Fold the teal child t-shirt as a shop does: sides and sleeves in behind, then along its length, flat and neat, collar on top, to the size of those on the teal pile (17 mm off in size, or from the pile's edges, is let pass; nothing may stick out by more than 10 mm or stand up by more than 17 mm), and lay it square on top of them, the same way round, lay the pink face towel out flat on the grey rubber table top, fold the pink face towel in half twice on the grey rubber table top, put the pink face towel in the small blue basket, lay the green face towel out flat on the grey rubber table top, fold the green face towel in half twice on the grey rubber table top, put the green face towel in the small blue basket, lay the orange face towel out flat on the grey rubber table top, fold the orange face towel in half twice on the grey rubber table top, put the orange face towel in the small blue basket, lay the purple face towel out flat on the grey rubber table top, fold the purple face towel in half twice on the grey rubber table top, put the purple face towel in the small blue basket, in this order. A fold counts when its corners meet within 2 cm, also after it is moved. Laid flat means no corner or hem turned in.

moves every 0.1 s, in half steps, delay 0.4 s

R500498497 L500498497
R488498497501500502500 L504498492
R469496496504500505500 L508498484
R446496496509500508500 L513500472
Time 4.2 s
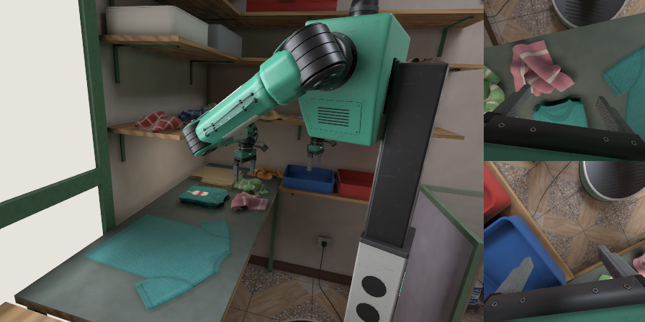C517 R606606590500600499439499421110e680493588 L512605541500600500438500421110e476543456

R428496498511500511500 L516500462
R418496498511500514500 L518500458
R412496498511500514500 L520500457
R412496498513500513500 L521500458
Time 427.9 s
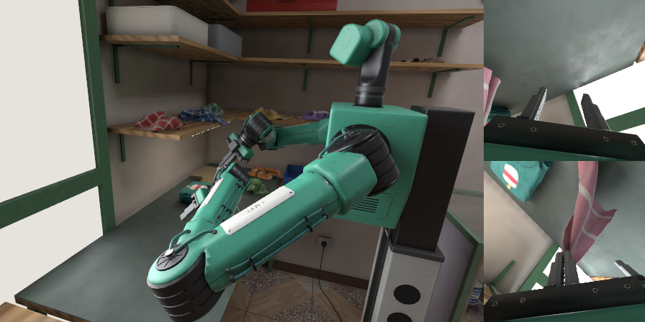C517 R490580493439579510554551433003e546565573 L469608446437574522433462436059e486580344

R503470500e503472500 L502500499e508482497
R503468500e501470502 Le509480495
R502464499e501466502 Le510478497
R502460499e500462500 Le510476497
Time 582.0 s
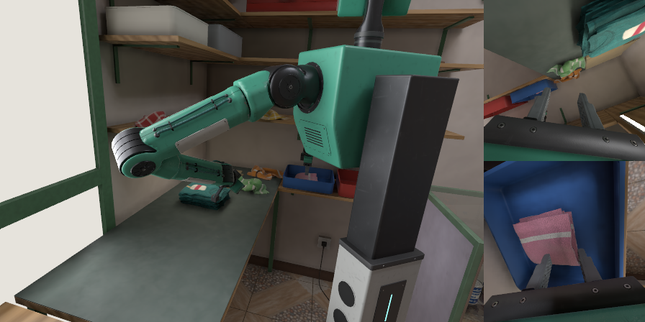C517 R609625635509594533473534410045e658578541 L504607527522547586427449546046e444545409

R534498504
R548502506
R556504510
R557506514
R552508515502500499500
R549520515
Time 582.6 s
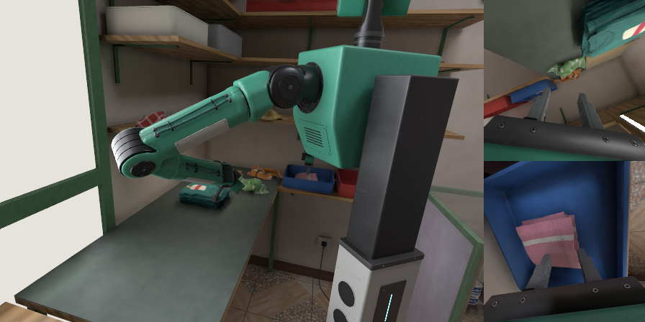C517 R612625636510594533473534410045e660578540 L504607527522547586427449546046e444545409

R544528514
R534528511
R523522507
R512512503
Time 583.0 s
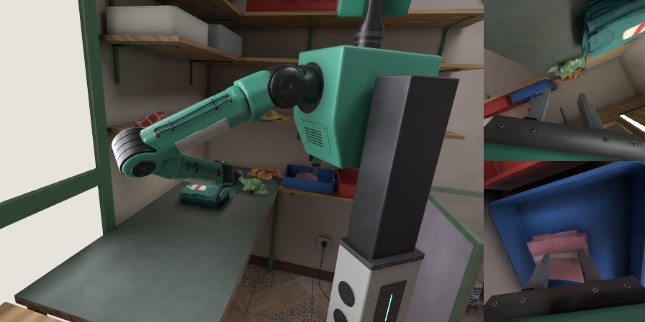C517 R623627638510594533473534410045e666577540 L504607527522547586427449546046e444545409

hold
hold
hold
hold
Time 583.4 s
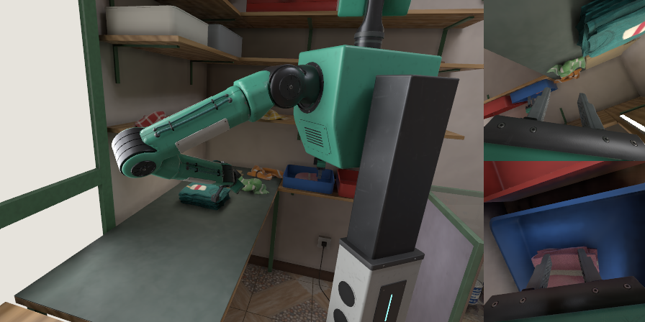C517 R631633641510594533473534410045e668577540 L504607527522547586427449546046e444545409

R499510498498498501500
R499520498
R499516498
hold
hold
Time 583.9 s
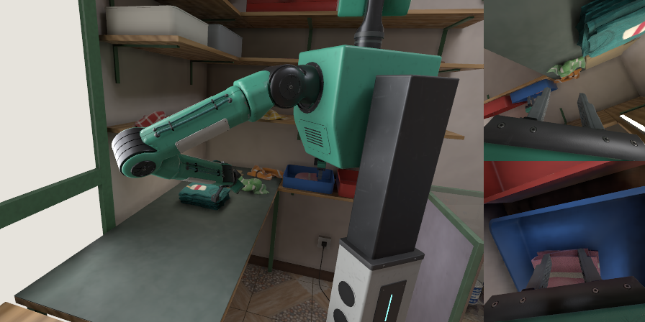C517 R632634642510594533473534410045e668576540 L504607527522547586427449546046e444545409

hold
hold
hold
hold
R502500499
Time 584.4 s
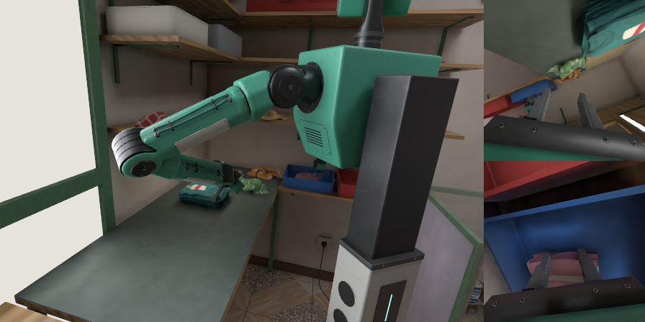C517 R631637642509594533474534410045e667577540 L504607527522547586427449546046e444545409

hold
R502500499
hold
R502500499
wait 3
R501502502
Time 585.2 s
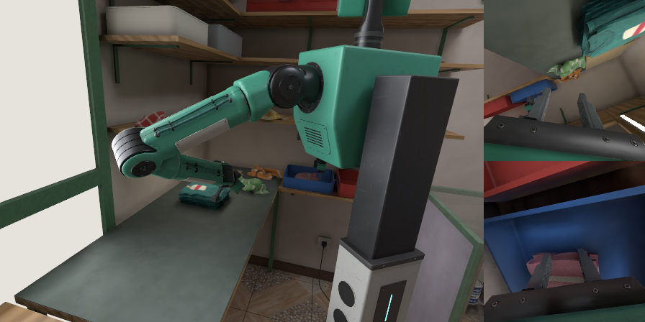C517 R632637642509594533474534410045e667577540 L504607527522547586427449546046e444545409

R502508506
R503510508
R502508506
R504504502
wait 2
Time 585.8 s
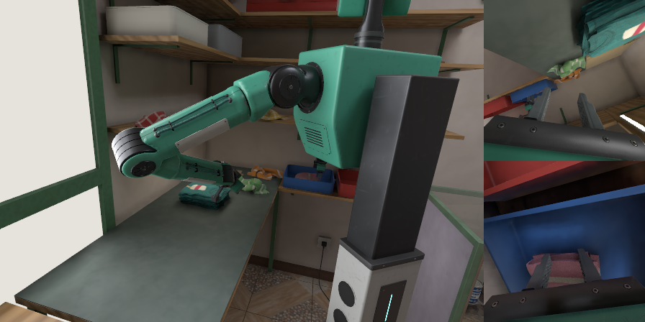C517 R632639643509594532474534410045e666576541 L504607527522547586427449546046e444545409

hold
hold
hold
R500500500
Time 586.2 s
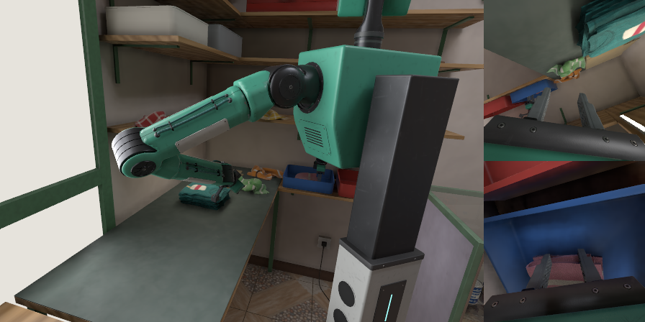C517 R632640644509594532474534410045e665576541 L504607527522547586427449546046e444545409

hold
R502500499
hold
R502500499
R502500499
R502500499
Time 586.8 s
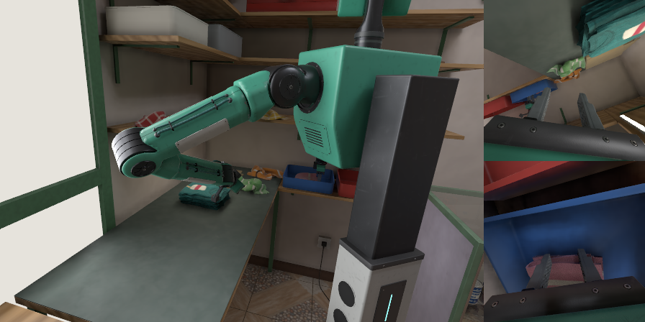C517 R632640644509594533474534410045e665576542 L504607527522547586427449546046e444545409

R502500499
hold
hold
R502502499502502499500
R500508497
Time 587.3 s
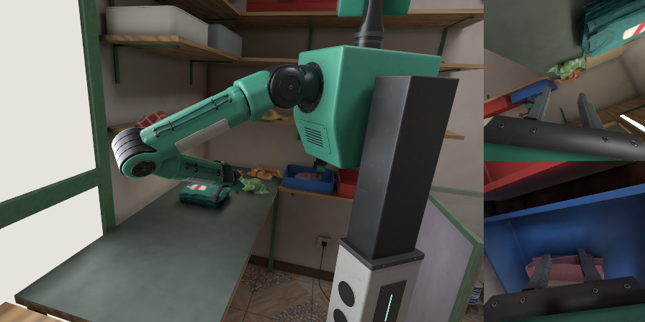C517 R632641644509594533474534410045e665576542 L504607527522547586427449546046e444545409

R500506497
hold
hold
hold
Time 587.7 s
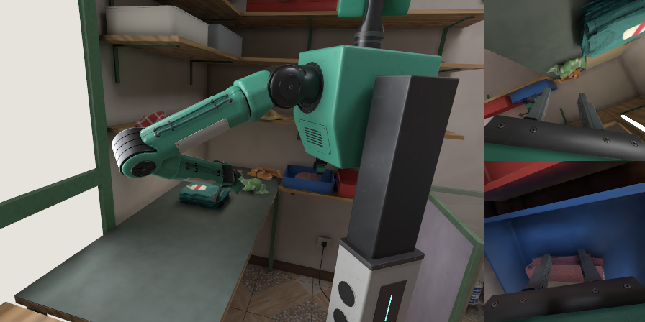C517 R632641644510594533473534410045e665576542 L504607527522547586427449546046e444545409

R502500499
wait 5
R502500499
hold
hold
hold
R500500497
R498500494
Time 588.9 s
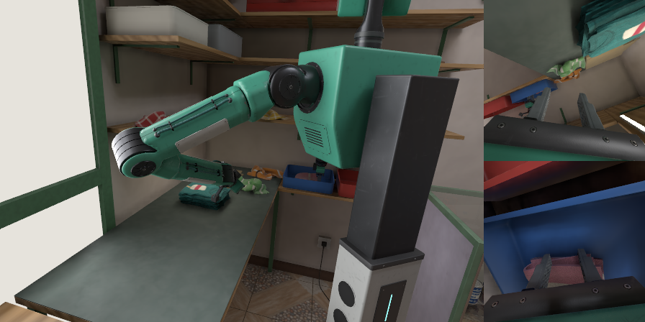C517 R632642644510594533473534410045e664576542 L504607527522547586427449546046e444545409

R497500492
R497500492
R497502492
R495502494
R495502494
R497502492
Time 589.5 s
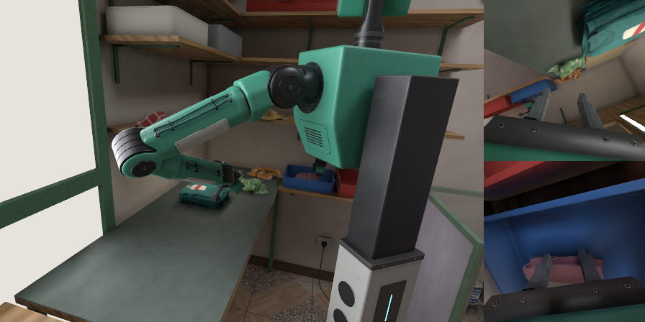C517 R631642643510594533473535410045e664576541 L504607527522547586427449546046e444545409

hold
hold
hold
R500484497
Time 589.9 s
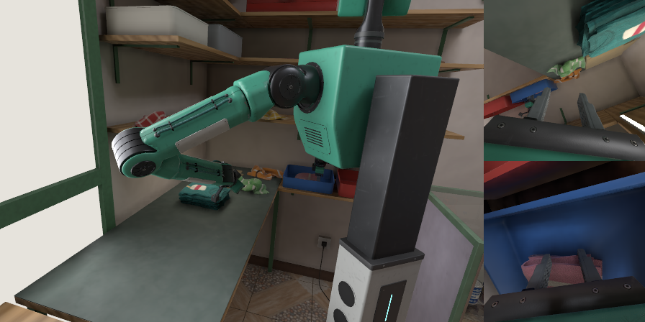C517 R630643642510594533473535410044e664577541 L504607527522547586427449546046e444545409

R499468496500500500504
R499466496500508503500
R498472494501518507508
R495478494500526510500
R494484492500528513503
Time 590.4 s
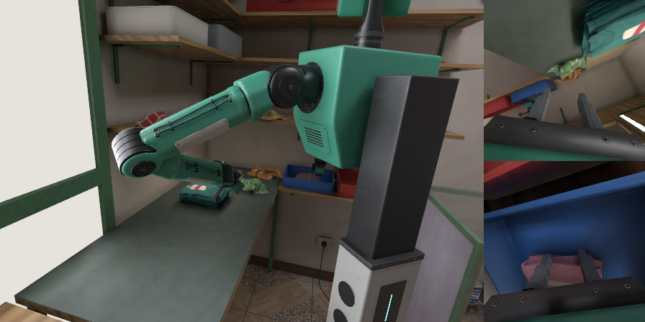C517 R630641641510594533473534410045e665577540 L504607527522547586427449546046e444545409

R491488495501530512500
R489490493501530512504
R488490494501530512500
R489492493501530512503
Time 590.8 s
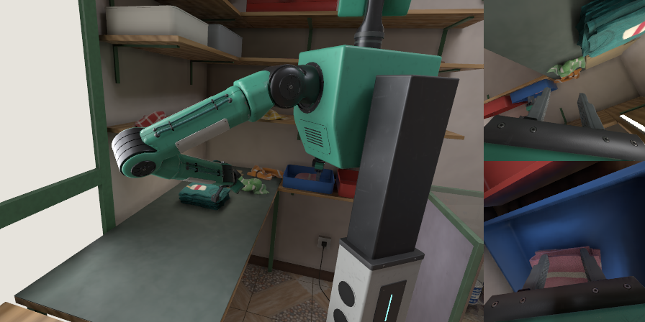C517 R629636640510594531461533414053e665578540 L504607527522547586427449546046e444545409

R488494494500530513500
R488496494500530513504
R489496496500530510500
R489498496500528510500
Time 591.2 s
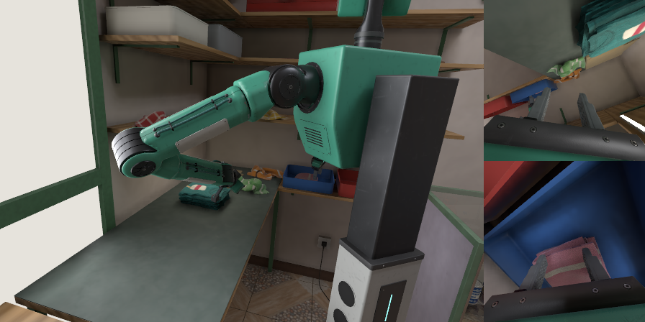C517 R627633640508595530440529426060e662579538 L504607527522547586427449546046e444545409

R489498496500528510500
R492500493500530510504
R491500495500532510500
R491500495500530510500
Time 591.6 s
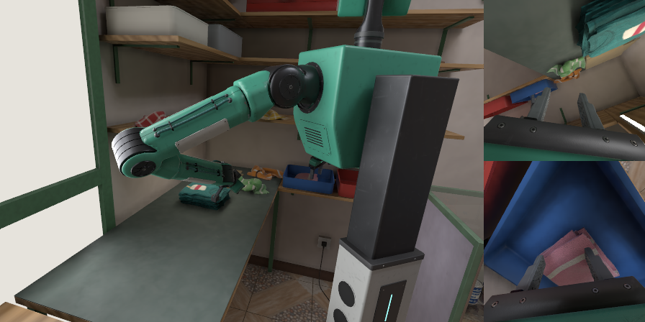C517 R624633639506596528422522442067e658581538 L504607527522547586427449546046e444545409

R492502496500530510500
R491504495499530511504
R490502497500530510500
R490504497500530510500
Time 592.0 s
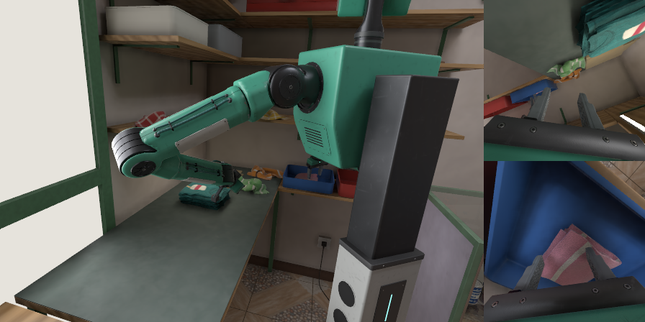C517 R621633638505596527409516461071e654582537 L504607527522547586427449546046e444545409

R490506497500530510500
R493506498499528508503
R495504496499522508500
R496504498499516506500
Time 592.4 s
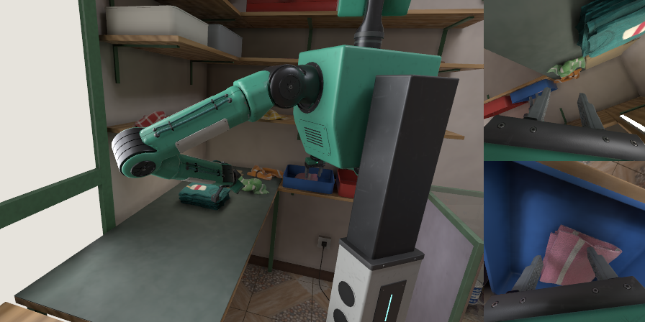C517 R619634637504597525402508483075e650582536 L504607527522547586427449546046e444545409

R499502498
R500498497500502500500
hold
hold
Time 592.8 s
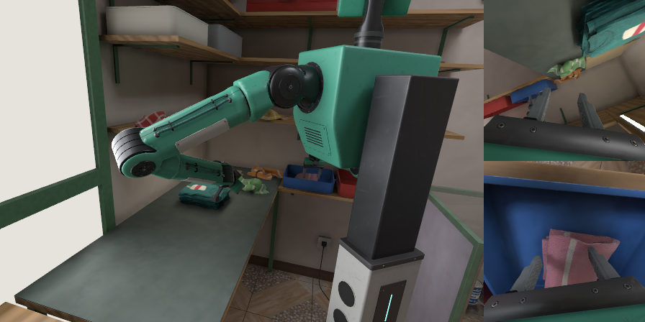C517 R617635637502597524400501504078e646583535 L504607527522547586427449546046e444545409

R506498501500492500500
R508496501497484500503
R512494503496478501500
R514492505494472499500
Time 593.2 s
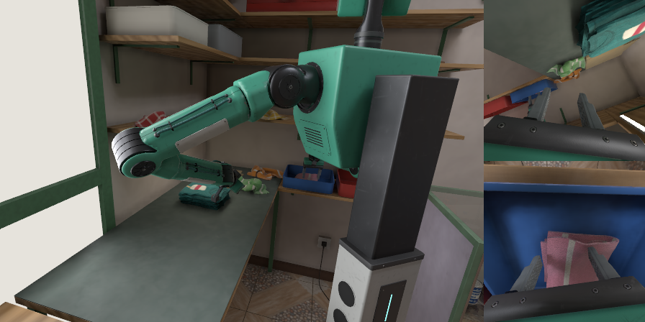C517 R617636637502597524400500507078e645583535 L504607527522547586427449546046e444545409

R515494506494470499500
R514494505494470499500
R515494503494468499500
R514496505494468499503
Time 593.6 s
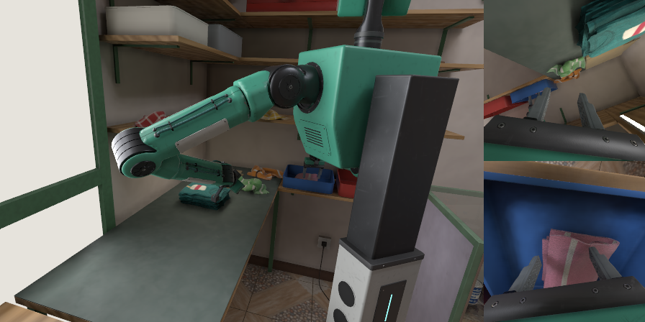C517 R617635637500597523400501499081e647582536 L504607527522547586427449546046e444545409

R515496506494470499500
R515496506494470499500
R514498505494470499500
R515496506494470499500
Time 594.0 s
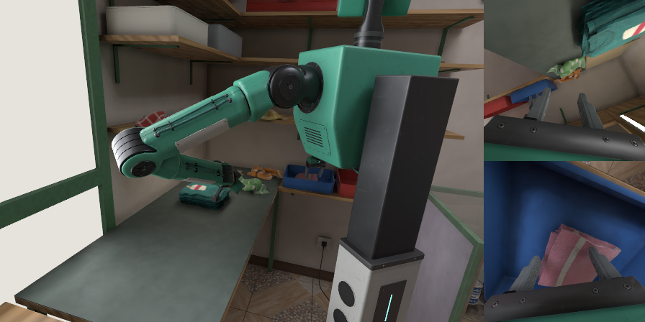C517 R620634639497598518403501477081e650579540 L504607527522547586427449546046e444545409

R516496505496468498500
R516500505495468496500
R515502506495470496500
R515500506495470496500
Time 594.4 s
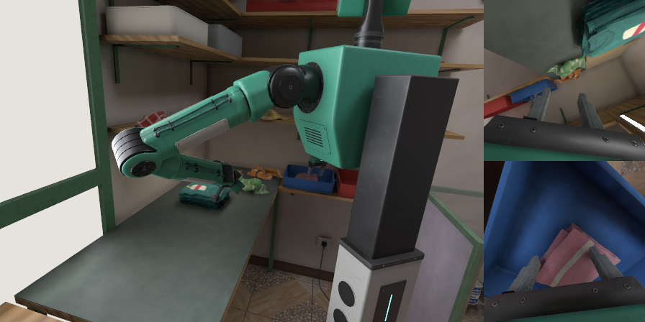C517 R623634640494599512412500452084e653575544 L504607527522547586427449546046e444545409

R515502506496470495500
R516502505496470495500
R516504508496470498500
R516504508496470498500
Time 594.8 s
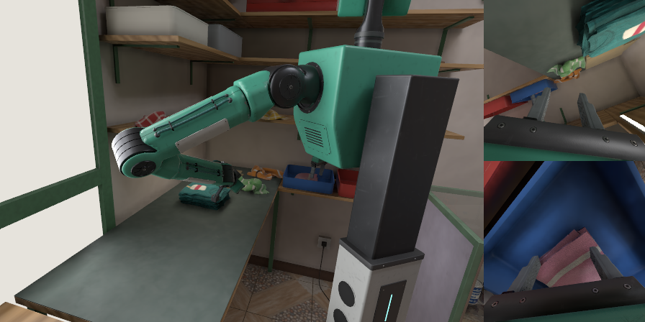C517 R626634642494600507425500434084e654571549 L504607527522547586427449546046e444545409

R515504506495468496500
R515506506496470495503
R511506504498478497500
R508502501498484497500
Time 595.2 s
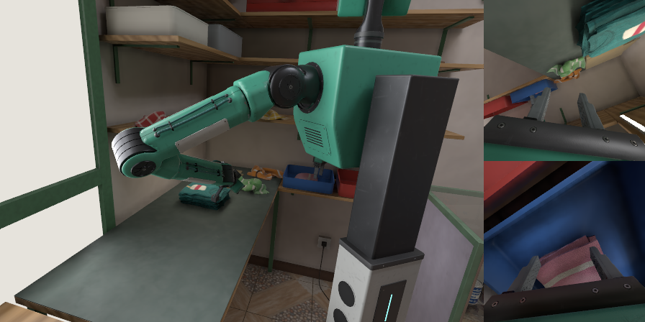C517 R630635644495600502444499417084e653566553 L504607527522547586427449546046e444545409

R504498499499492498500
R503498498500498500500
hold
hold
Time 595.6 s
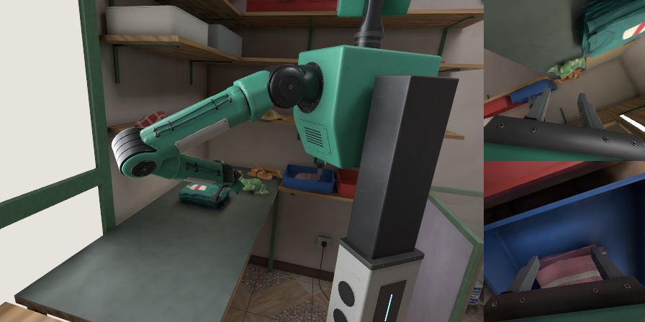C517 R633637646498600498463498407087e651560558 L504607527522547586427449546046e444545409

R500498497 L502500499
R500506497e494500505 L502508499e500510503
R500520497e494514505 L502520499e500522503
R500526497e495522504 L500526497e500528503
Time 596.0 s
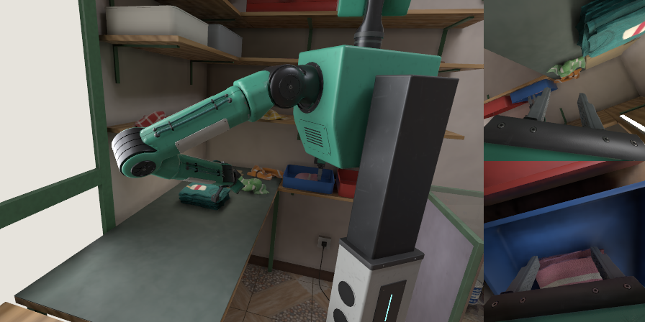C517 R633637646499600497466497406087e650559559 L504607527522547586427449546046e444545409

R502518499e495518504 L502518499e500522503
hold
hold
hold
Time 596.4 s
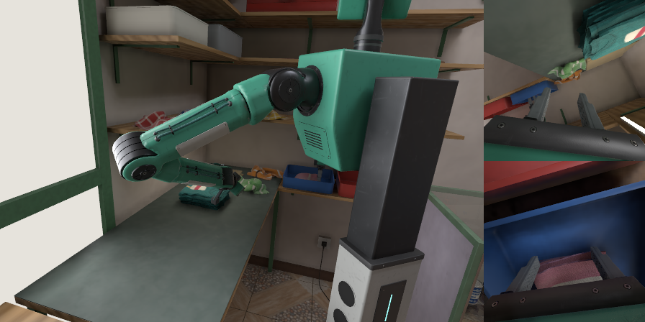C517 R633640646499600497466497406087e650560559 L504609527522547586427449546046e444547409

L500500497
hold
R500500497
R496508495
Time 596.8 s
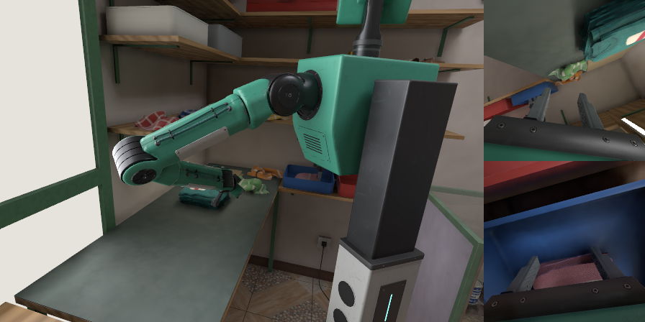C517 R633642646499600498466497406087e650563559 L504612527522547586427449546046e444550409

R494512495
R496506495500498500497
hold
hold
hold
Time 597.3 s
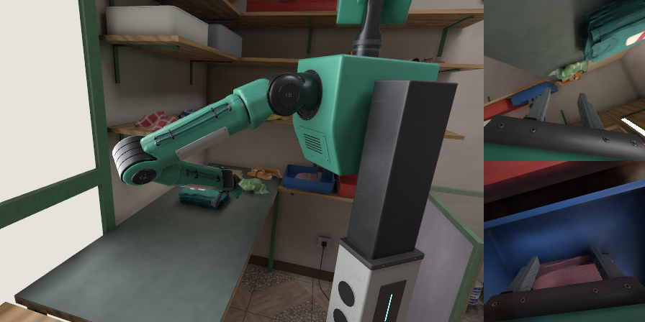C517 R633643646499600497466497406087e649563559 L504612527522547586427449546046e444550409

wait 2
R502498496500500500503
hold
R502498496500500500497
hold
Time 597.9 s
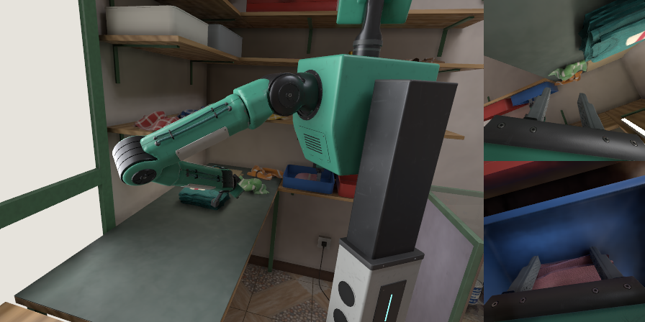C517 R632645646499600497467497406084e648563559 L504612527522547586427449546046e444550409

hold
hold
hold
hold
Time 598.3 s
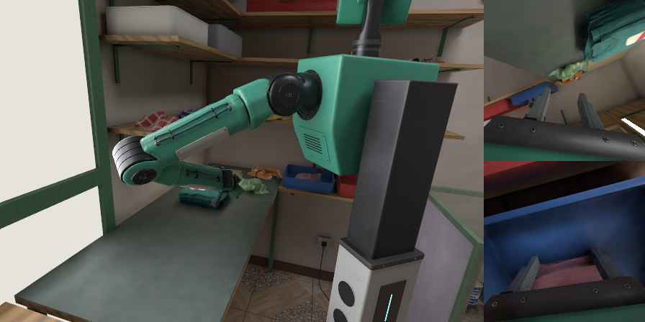C517 R632645646499600497467497406087e649563559 L504612527522547586427449546046e444550409

hold
R500498497500500500503
R502500496
R502502496
R502502496501500502497
R500502497
R502502496
hold
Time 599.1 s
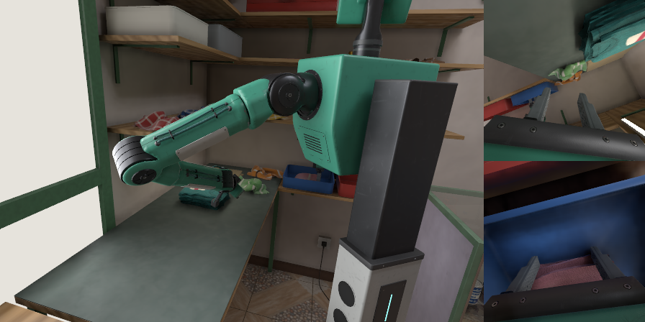C517 R632645646499600497467497406087e648562559 L504612527522547586427449546046e444550409

R502500496
hold
R502500496500500500503
hold
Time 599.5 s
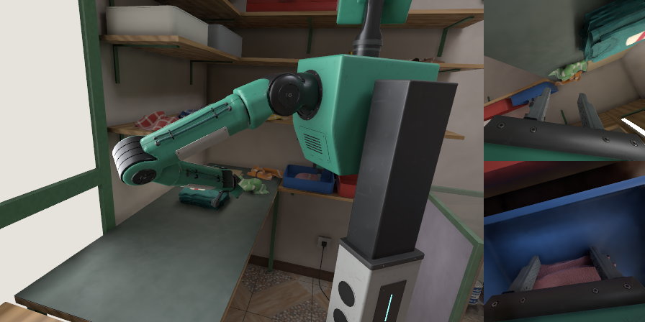C517 R632645646499600498467497406084e648562559 L504612527522547586427449546046e444550409

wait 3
R502500496500502500503
R501500494
R498498494500502500504
R497500492
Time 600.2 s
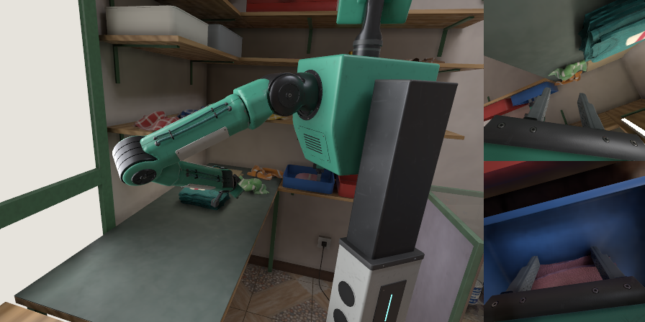C517 R632646646499600497467497406087e648562560 L504612527522547586427449546046e444550409

R498500491500504500503
R499500493
R499500496502502499500
hold
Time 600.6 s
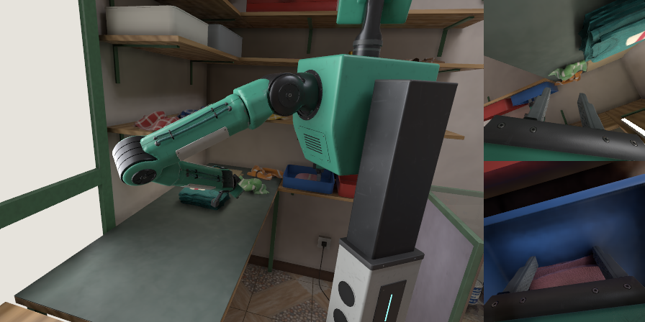C517 R632646645499600497466497406093e648563559 L504612527522547586427449546046e444550409

hold
hold
hold
R505486496
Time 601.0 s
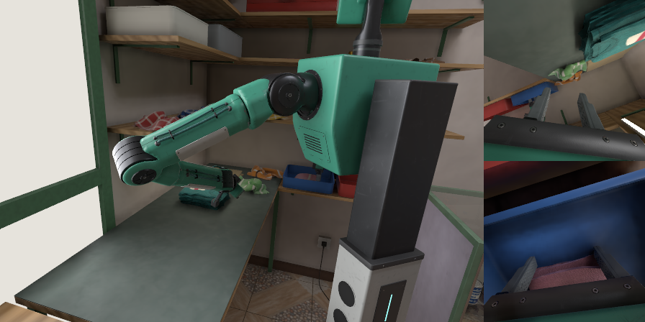C517 R631646645499600497464497407096e649564558 L504612527522547586427449546046e444550409

R505472496502498499493
R504462495510496497500
R498456491519494495493
R490458477524492492494
R479462470524492492496
R475474468518494494500
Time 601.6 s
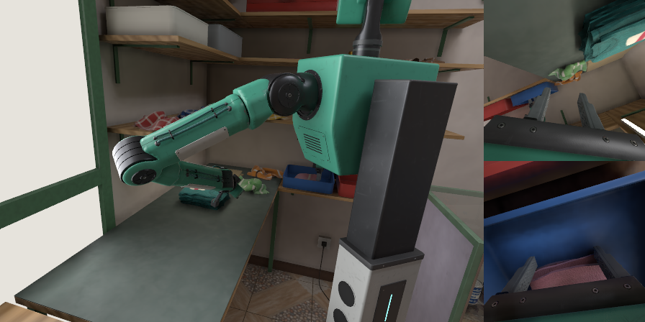C517 R631643645499600498465498407091e651566557 L504612527522547586427449546046e444550409

R480482475512496496500
R492492486508496497500
hold
R502498499
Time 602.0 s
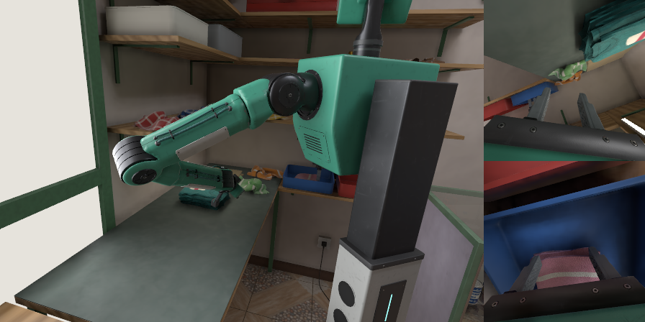C517 R630635641504599512469512406080e660578546 L504612527522547586427449546046e444550409

hold
hold
hold
hold
